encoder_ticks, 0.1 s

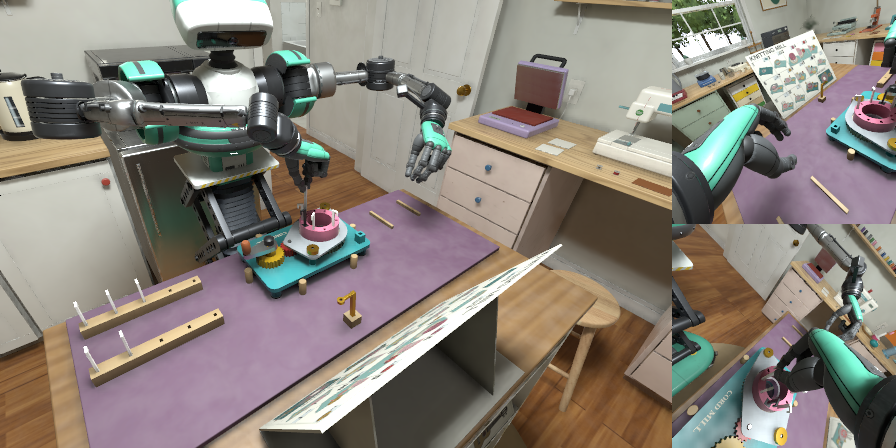R joints 116 37 -101 95 140 -63 -56, 429 -3 181, -4 9 -100, -24 97 9, 0, tips 16 40 124, 17 54 126, 7 44 65, -10 43 57, -22 42 52. L joints 117 78 -107 102 126 -44 -10, 519 253 177, 1 -47 -88, -88 41 -23, 31, tips 15 -24 124, 23 -69 125, 6 -70 125, -10 -40 66, -22 -39 60. Torso joints 227. Base. Camera 1005 -380 558, -64 52 -57, 61 79 4
3372,2472,894,3134,3637,1335,1409,0,16,40,124,17,54,126,7,44,65,-10,43,57,-22,42,52,3374,2937,836,3206,3482,1552,1938,31,15,-24,124,23,-69,125,6,-70,125,-10,-40,66,-22,-39,60,227,0,0,2048

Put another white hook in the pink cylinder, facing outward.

3360,2480,902,3135,3642,1340,1392,0,18,48,121,18,45,123,7,44,65,-10,43,57,-21,41,53,3374,2937,836,3206,3482,1553,1937,31,15,-24,124,23,-69,125,6,-70,125,-10,-40,66,-21,-39,60,227,0,0,2048
